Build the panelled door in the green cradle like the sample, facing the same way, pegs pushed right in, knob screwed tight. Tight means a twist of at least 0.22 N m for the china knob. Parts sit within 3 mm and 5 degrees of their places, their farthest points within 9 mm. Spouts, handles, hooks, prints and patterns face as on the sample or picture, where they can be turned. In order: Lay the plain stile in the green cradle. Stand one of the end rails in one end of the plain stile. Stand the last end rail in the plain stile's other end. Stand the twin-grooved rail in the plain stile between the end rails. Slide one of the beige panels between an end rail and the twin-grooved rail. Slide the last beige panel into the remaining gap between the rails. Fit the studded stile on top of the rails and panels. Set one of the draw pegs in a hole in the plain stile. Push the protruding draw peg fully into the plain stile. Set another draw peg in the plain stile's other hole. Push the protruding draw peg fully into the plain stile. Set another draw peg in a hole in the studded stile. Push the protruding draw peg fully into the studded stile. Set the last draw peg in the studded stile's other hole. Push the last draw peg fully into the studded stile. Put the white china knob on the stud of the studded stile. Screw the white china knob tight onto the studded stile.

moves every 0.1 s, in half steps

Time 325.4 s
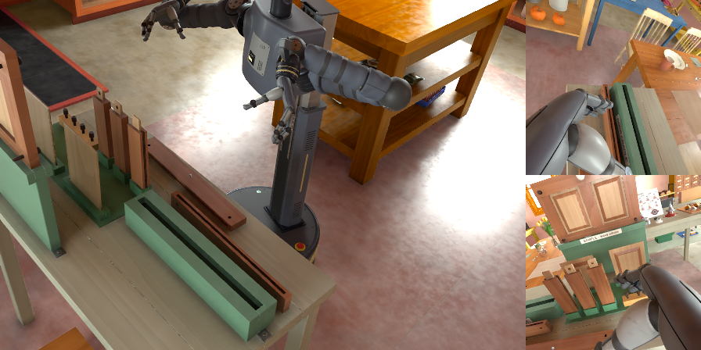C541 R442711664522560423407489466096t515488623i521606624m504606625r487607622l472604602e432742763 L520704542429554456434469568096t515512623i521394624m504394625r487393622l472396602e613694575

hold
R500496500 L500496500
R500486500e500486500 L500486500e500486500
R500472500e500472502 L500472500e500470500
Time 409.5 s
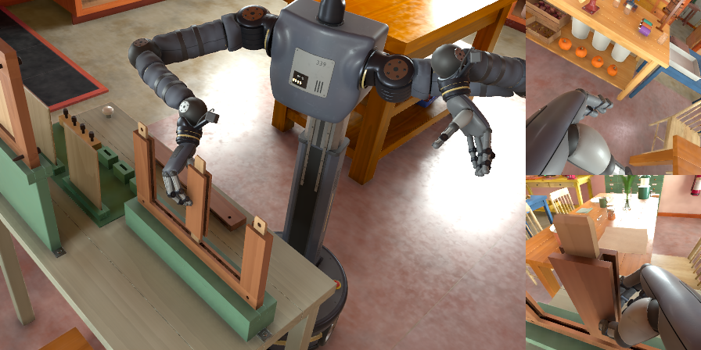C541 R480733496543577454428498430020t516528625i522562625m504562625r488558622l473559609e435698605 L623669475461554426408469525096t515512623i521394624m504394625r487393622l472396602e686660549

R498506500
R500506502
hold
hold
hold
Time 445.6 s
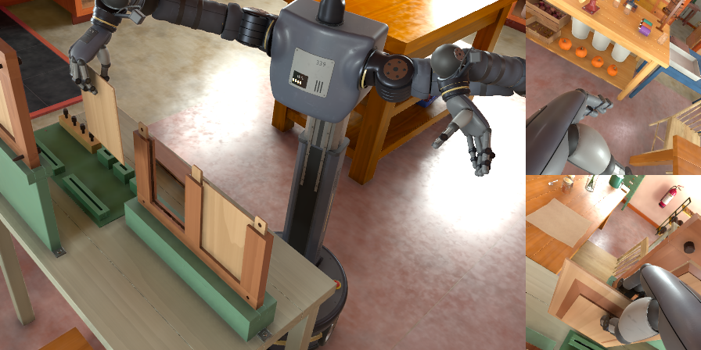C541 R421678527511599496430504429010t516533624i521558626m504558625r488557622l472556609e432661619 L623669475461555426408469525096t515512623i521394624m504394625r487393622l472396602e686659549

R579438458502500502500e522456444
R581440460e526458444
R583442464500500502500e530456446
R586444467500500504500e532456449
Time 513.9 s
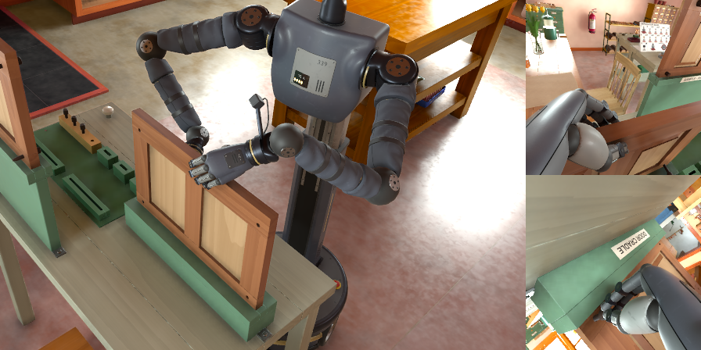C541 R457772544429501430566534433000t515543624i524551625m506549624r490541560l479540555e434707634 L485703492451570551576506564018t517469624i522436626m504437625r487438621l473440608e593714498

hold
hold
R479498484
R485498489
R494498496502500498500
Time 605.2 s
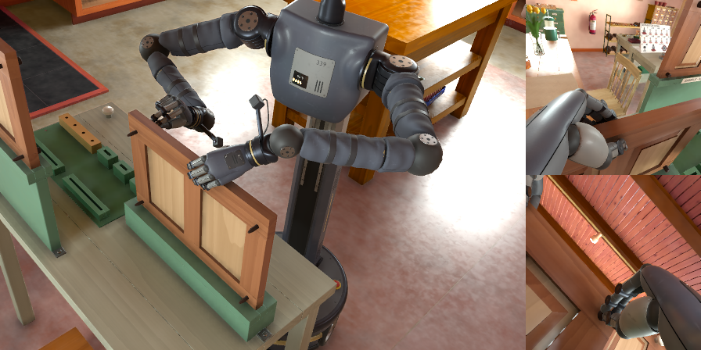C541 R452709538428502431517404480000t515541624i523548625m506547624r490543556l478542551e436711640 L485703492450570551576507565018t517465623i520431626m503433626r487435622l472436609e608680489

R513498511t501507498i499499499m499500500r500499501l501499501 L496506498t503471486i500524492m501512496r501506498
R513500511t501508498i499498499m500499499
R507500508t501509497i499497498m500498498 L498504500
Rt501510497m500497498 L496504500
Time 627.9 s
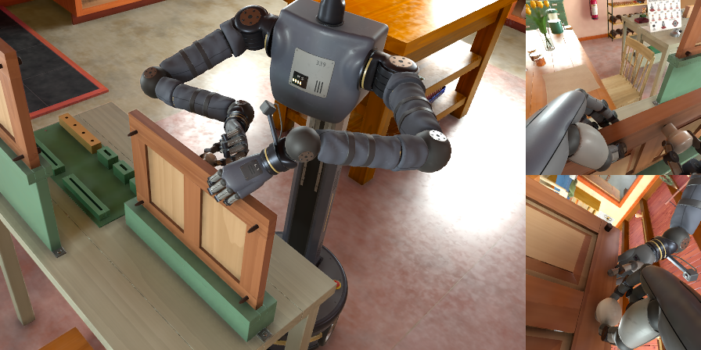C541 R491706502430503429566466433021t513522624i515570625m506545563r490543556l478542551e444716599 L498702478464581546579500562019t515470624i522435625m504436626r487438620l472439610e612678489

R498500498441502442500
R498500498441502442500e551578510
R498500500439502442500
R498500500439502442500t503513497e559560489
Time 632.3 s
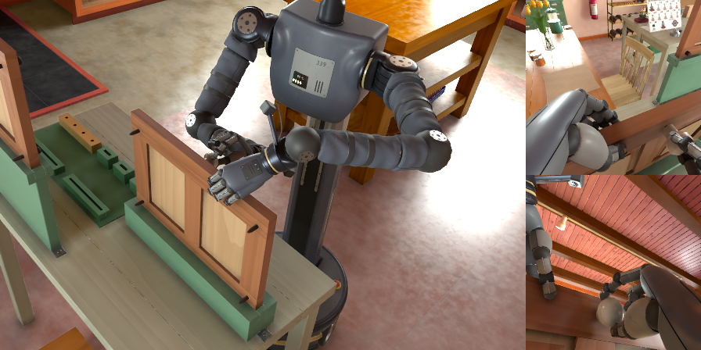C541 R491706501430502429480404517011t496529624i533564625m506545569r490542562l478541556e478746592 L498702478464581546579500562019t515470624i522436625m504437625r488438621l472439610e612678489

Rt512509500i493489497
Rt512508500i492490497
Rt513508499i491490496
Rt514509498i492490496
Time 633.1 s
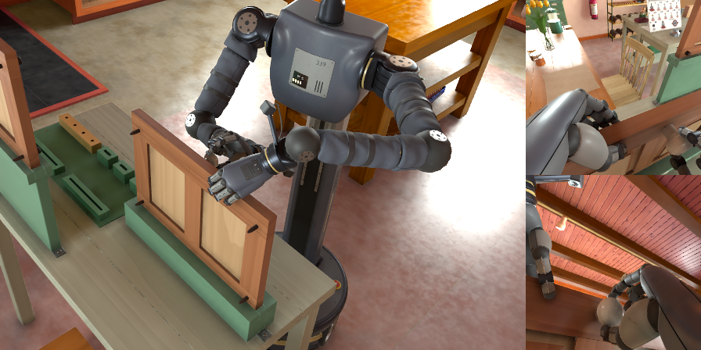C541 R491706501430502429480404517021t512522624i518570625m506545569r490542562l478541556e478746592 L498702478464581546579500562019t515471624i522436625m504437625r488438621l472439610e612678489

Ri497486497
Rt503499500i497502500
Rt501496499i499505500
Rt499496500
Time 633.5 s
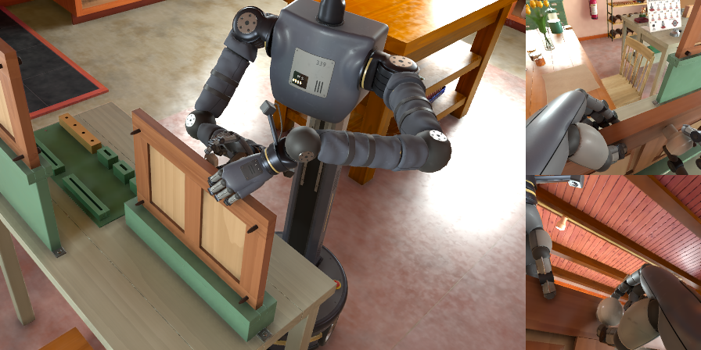C541 R491706501430502429480404517025t516519624i514574625m506545569r490542562l478541556e478746592 L498702478464581546579500562019t515471624i522436625m504437625r488438621l472439610e612678489

Rt494498500i505502500
Rt486502500i513498500
Rt481507500i517494500
Rt484509500i515492500
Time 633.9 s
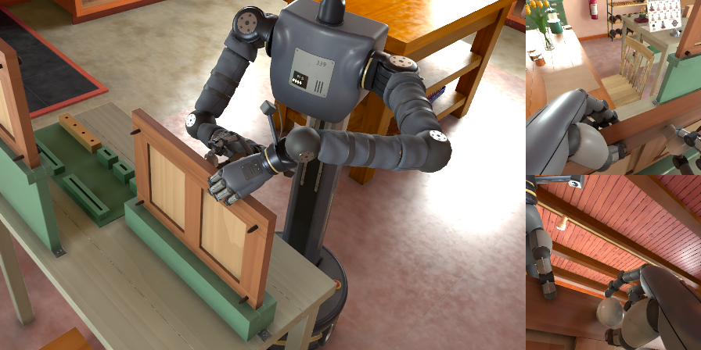C541 R491706501430502429480404517024t502520624i527572625m506545569r490542562l478541556e478746592 L498702478464581546579500562019t515471624i522436625m504437625r488438621l472439610e612678489

Rt494510500i506491500
Rt504513499i497488498
Rt510515499i492485496
Rt513509500i493489497 Lt503479493r499500500
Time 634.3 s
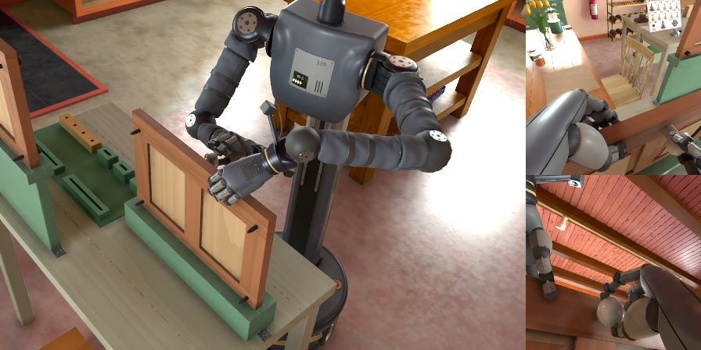C541 R491706501430502429480404517009t496530624i532563625m506545569r490542562l478541556e478746592 L498702478464581546579500562019t515471624i522436625m504437625r488438621l472439610e612678489

hold
Rt513508500i493490497
Rt513509498i492490496
R500500500t514510498i491490496
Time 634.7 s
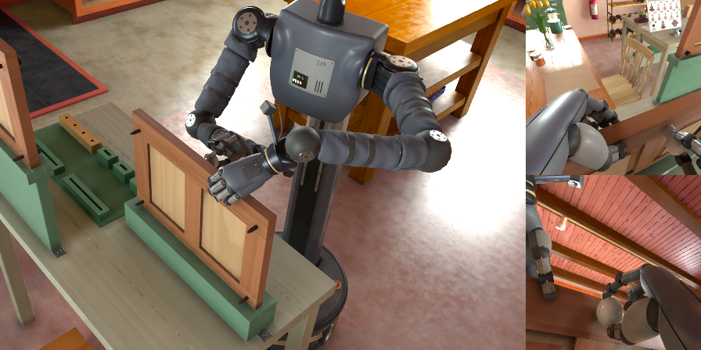C541 R491706501430502429480404517015t502526625i528566625m506545569r490542562l478541556e478746592 L498702478464581546579500562019t516471624i522436625m504437625r487437621l472439610e612678489

Rt514511497i491489496
Rt514513496i492488496
Rt513514496i493487496
hold
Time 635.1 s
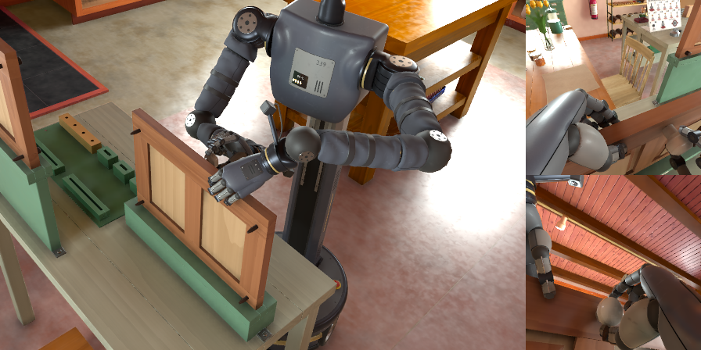C541 R491706501430502429480404517021t512522625i518570625m506545569r490542562l478541556e478746592 L498702478464581546579500562019t516471624i522436625m504437625r487437621l472439610e612678489

Rt504500500i496501500
Rt502497499i498504500
Rt501496499i499505500
Rt497497500i502503500
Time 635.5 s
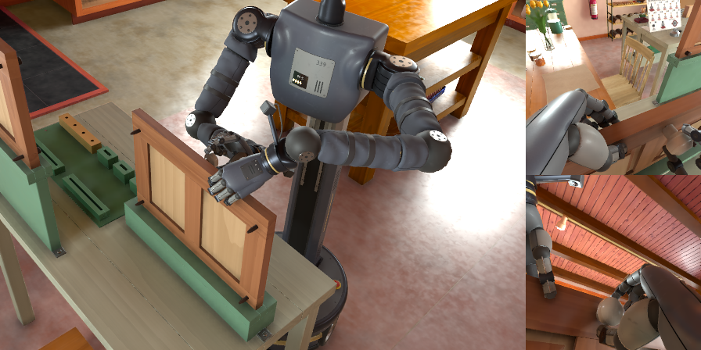C541 R491706501430502429480404517026t516519624i514574625m506545569r490542562l478541556e478746592 L498702478464581546579500562019t516470624i522436625m504437625r487437621l472439610e612678489

Rt489500500i510500500
Rt482505500i516495500
Rt482509500i517492500
Rt490510500i510491500
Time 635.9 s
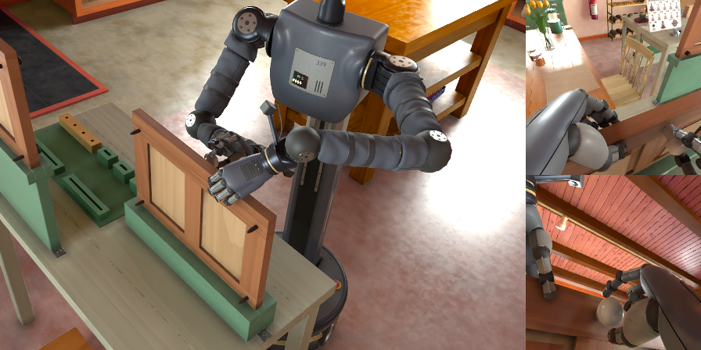C541 R491706501430502429480404517019t496523625i532569625m506545569r490542562l478541556e478746592 L498702478464581546579500562019t516470624i522436625m504437625r487437621l472439610e612678489

Rt501512500i501489499
Rt509514499i494487497
Rt510514499i492486496
Rt512509500i493489497
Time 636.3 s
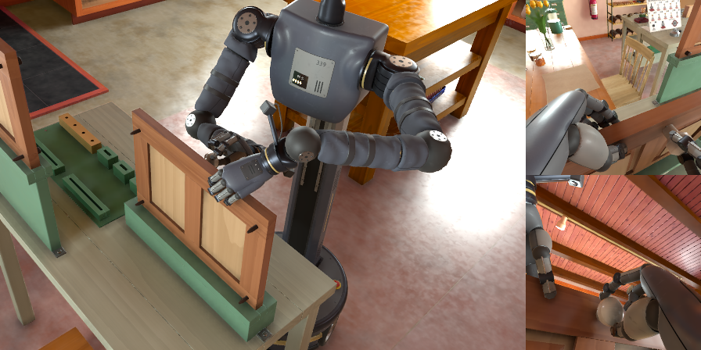C541 R491706501430502429480404517009t497530624i532563625m506545569r490542562l478541556e478746592 L498702478464581546579500562019t516470624i522436625m504437625r487437621l472439610e612678489

Rt512508500i492490497
Rt513508499i491490496
Rt514509498i491490496
Rt514510497i491489496
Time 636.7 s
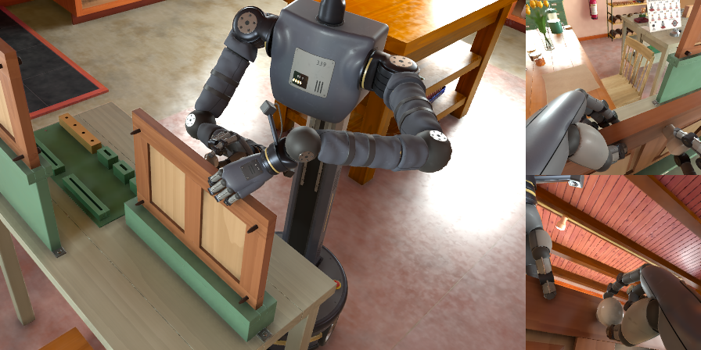C541 R491706501430502429480404517017t503525625i526568626m506545569r490542562l478541556e478746592 L498702478464581546579500562019t516471624i522436625m504437625r487437621l472439610e612678489

Rt514512497i492489496
Rt513514496i493487496
Rt512515496i495487496
Lt502479493i498514495r501501500
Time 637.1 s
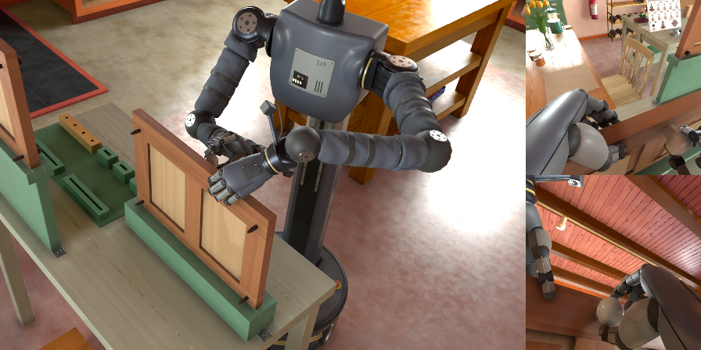C541 R490706501430502429480404517021t514522625i515570625m506545569r490542562l478541556e478746592 L498702478464581546579500562019t516471624i522436625m504437625r487437621l472439610e612678489

Rt503499499i498502500
Rt501496499i499505500
Rt499496500i500505500
Rt493498500i507502500
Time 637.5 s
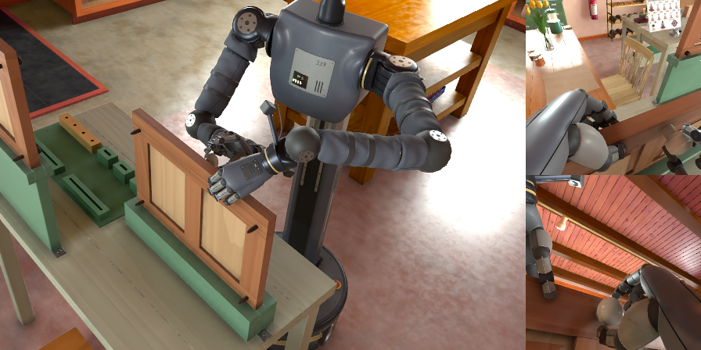C541 R491706501430502429480404517027t515518624i514575625m506545569r490542562l478541556e478746592 L498702478464581546579500562019t515471624i520436625m504437625r488437621l472439610e612678489

Rt485502500i515497500
Rt481508500i518493500
Rt486510500i513491500
Rt496511500i504490499
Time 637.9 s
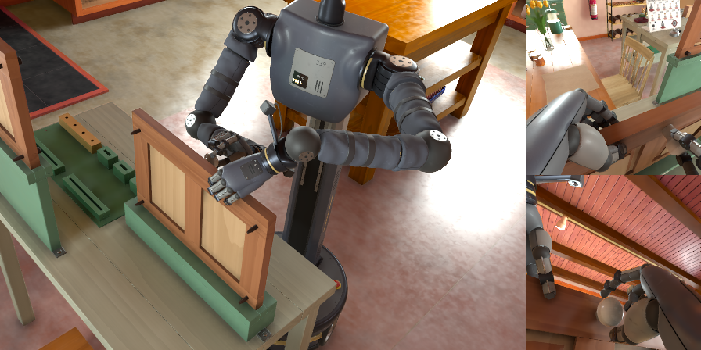C541 R491706501430502429480404517016t495525624i534567625m506545569r490542562l478541556e478746592 L498702478464581546579500562019t515471624i520436625m504437625r488437621l472439610e612678489

Rt506513500i496488498
Rt511514499i492486496
Rt512509500i492489497
Rt512508500
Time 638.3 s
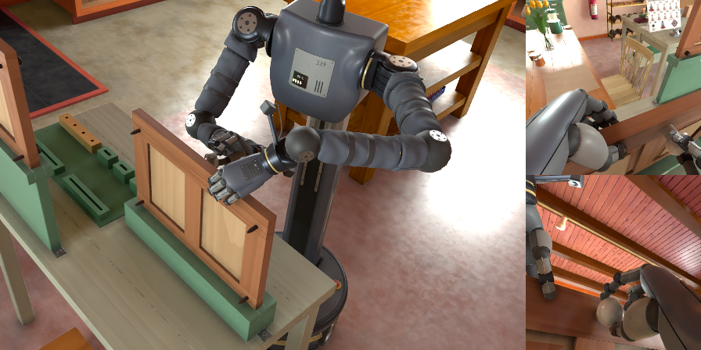C541 R491706501430502429480404517009t498531624i532564625m506545569r490542562l478541556e478746592 L498702478464581546579500562019t515471624i520436625m504437625r488437621l472439610e612678489

Rt512507499i493490496
Rt512508498i492490496
Rt513509497i491490496
Rt513511497i491489496
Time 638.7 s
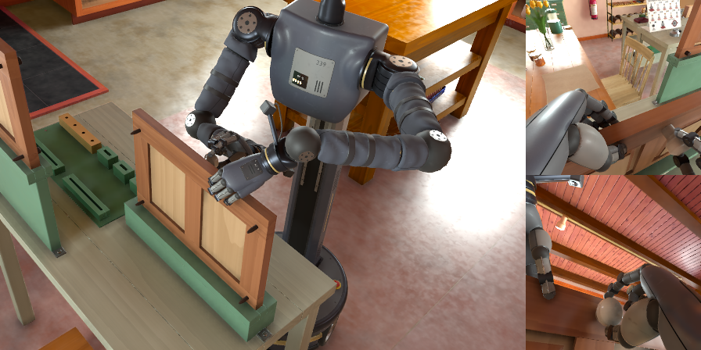C541 R491706501430502429480404517018t505524624i524568625m506545569r490542562l478541556e478746592 L498702478464581546579500562019t515471624i520436625m504437625r488437621l472439610e612678489

Rt513512496i492488496
Rt512514496i494487496
Rt510515496i496487497
Rt503500500i497501500
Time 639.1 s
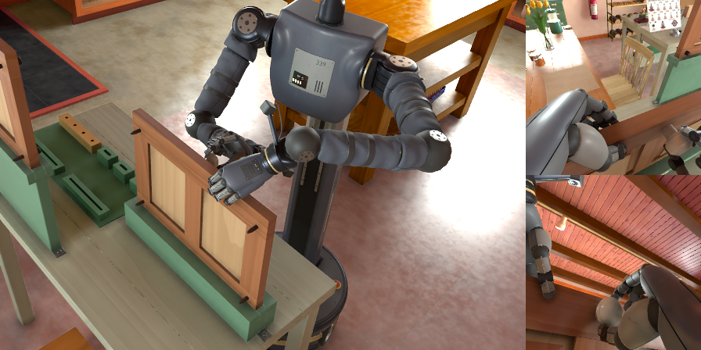C541 R490706501430502429480404517021t515521624i515570625m506545569r490542562l478541556e478746592 L498702478464581546579500562019t515471624i520436625m504437625r488437621l472439610e612678489

Rt502497500i499504501
Rt500496500i499505500
Rt496497500i504503500
Rt487501500i511500500
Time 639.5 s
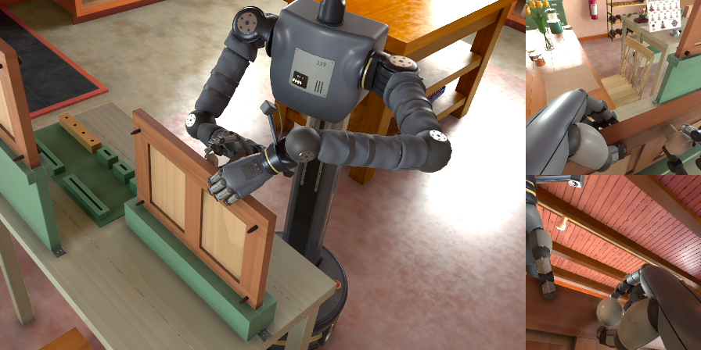C541 R491706501430502429480404517028t513518624i517575625m506545569r490542562l478541556e478746592 L498702478464581546579500562019t515471624i520436625m504437625r488437621l472439610e612678489

Rt481506500i517494500
Rt482509500i516492500
Rt492510499i508491499
Rt503512500i499489498
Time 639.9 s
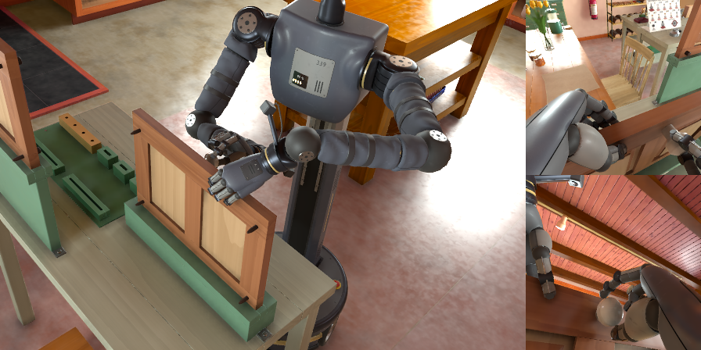C541 R491706501430502429480404517016t494526624i534567625m506545569r490542562l478541556e478746592 L498702478464581546579500562019t515471624i520436625m504437625r488437621l472439610e612678489

Rt510514500i493486497
Rt513510500i493488497
Rt512509500i493489497
Rt512508499i492490496
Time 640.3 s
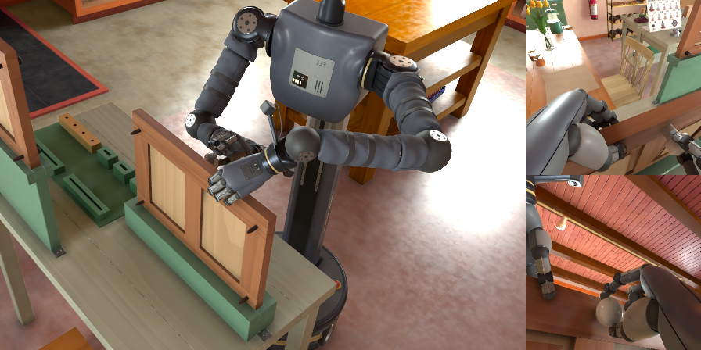C541 R491706502430502429480404517012t499528625i531564625m506545569r490542562l478541556e478746592 L498702478464581546579500562019t515471624i520436625m504437625r488437621l472439610e612678489

Rt513509498i492490496
Rt513510498i491490496
Rt514511497i491489496
R500500500t514512497i491489496
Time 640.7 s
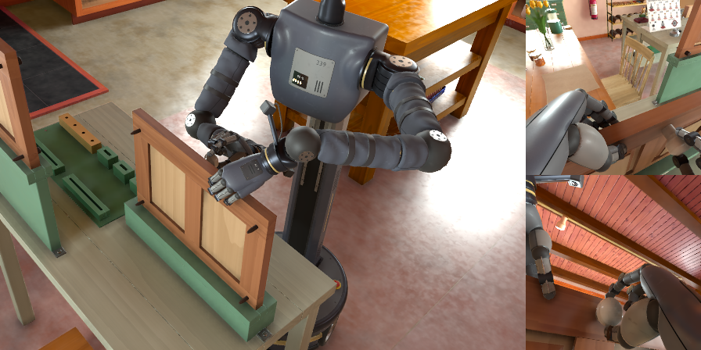C541 R491706501430502429480404517019t506523625i522569625m506545569r490542562l478541556e478746592 L498702478464581546579500562019t515471624i520436625m504437625r488437621l472439610e612678489

Rt513514496i493487496
Rt511515496i496487497
Rt505500499i497501500
Rt503498499i499503500
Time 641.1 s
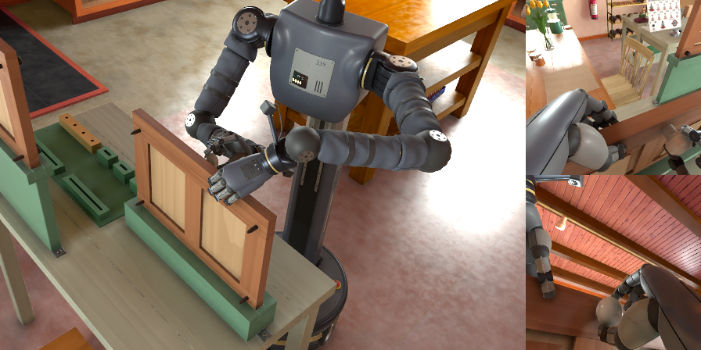C541 R490706501430502429480404517023t515520624i514571625m506545569r490542562l478541556e478746592 L498702478464581546579500562019t515471624i520436625m504437625r488437621l472439610e612678489

Rt501496500i499505500
Rt498497500i501504500
Rt491499500i508501500 Lt504479493
Rt484504500i516496500
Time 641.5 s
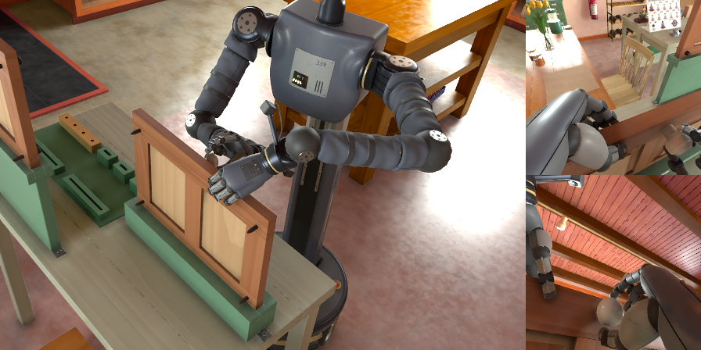C541 R491706501430502429480404517027t509518624i520574625m506545569r490542562l478541556e478746592 L498702478464581546579500562019t515471624i520436625m504437625r488437621l472439610e612678489

Rt482508500i518492500
Rt488510500i512491500
Rt498511500i502490499
Rt507514500i494487498
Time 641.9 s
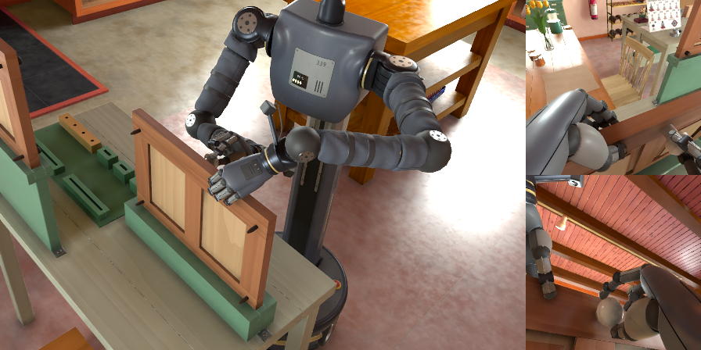C541 R491706501430502429480404517011t496529624i534564625m506545569r490542562l478541556e478746592 L498702478464581546579500562019t515471624i520436625m504437625r488437621l472439610e612678489

Rt511514499i492486496
Rt512509500i493489497
Ri492490497
Rt513508499i492490496
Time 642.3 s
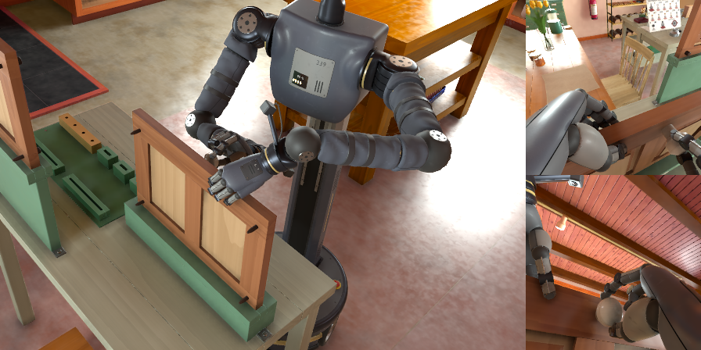C541 R491706501430502429480404517013t499528625i530565626m506545569r490542562l478541556e478746592 L498702478464581546579500562019t515471624i520436625m504437625r488437621l472439610e612678489

Rt514509498i492490496
Rt514510497i491489496
Rt514512497i491489496
Rt513513496i492488496
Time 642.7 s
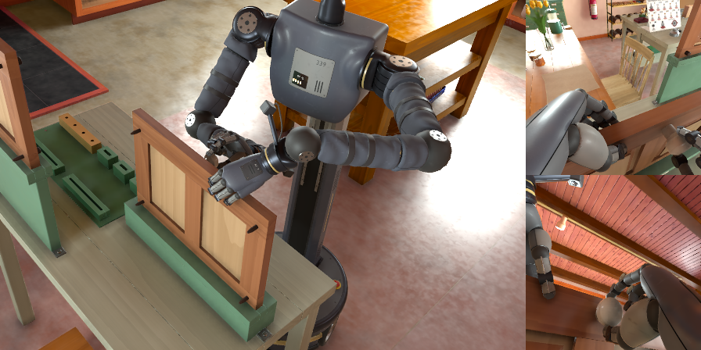C541 R490706501430502429480404517020t508523625i520569625m506545569r490542562l478541556e478745592 L498702478464581546579500562019t515471624i520436625m504437625r488437621l472439610e612678489

Rt512515496i495487496
Rt510515496
Rt504499500i498502500
Rt501496499i498505500
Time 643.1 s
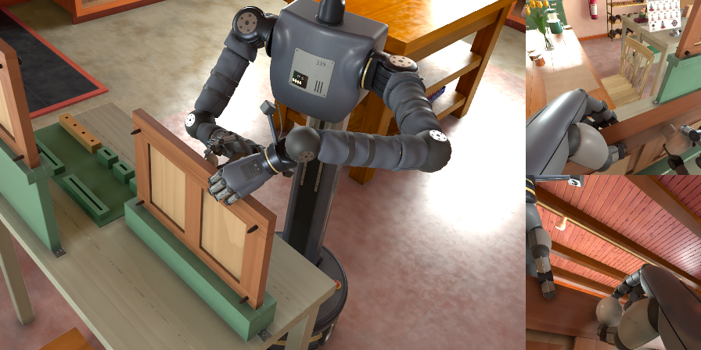C541 R490706501430502429480404517022t515521624i515570625m506545569r490542562l478541556e478745592 L498702478464581546579500562019t515471624i520436625m504437625r488437621l472439610e612678489

Rt500496500
Rt494498500i505502500
Rt486502500i513498500
Rt481507500i518494500
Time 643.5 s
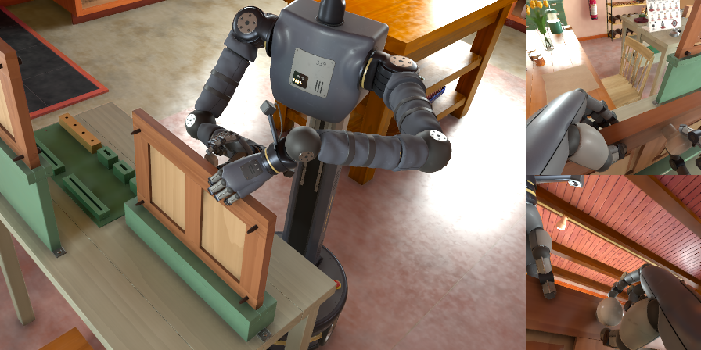C541 R491706501430502429480404517027t509518624i520574625m506545569r490542562l478541556e478746592 L498702478464581546579500562019t515471624i520436625m504437625r488437621l472439610e612678489

Rt484509500i515492500
Rt494510500i506491499
Rt505513500i497488498
Rt510515499i492486497
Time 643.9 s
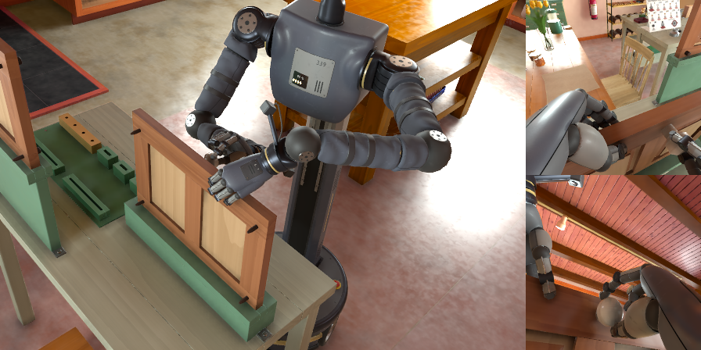C541 R491706501430502429480404517010t496529625i533564625m506545569r490542562l478541556e478746592 L498702478464581546579500562019t515471624i520436625m504437625r488437621l472439610e612678489

Rt513510500
Rt512508500i493489497
Rt513508499i493490496 Li501513495m500506497
Rt513509498i492490496
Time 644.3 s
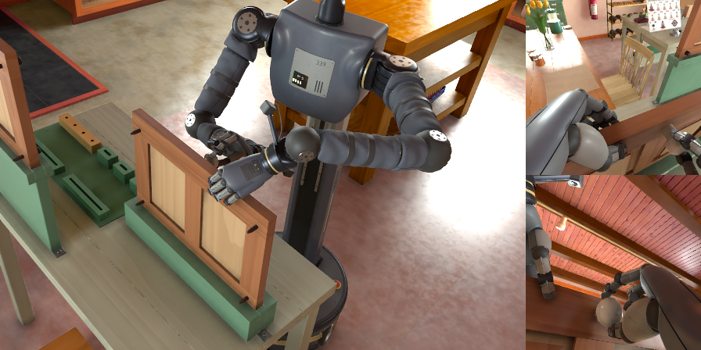C541 R491705502430502429480404517013t500527625i530565625m506545569r490542562l478541556e478746592 L498702478464581546579500562019t515471624i521436625m504437625r488437621l472439610e612678489

Rt513510497i491490496
Rt514511497i491489496
Rt514512497i492488497 Li499512496m500506498
Rt513514496i493487496
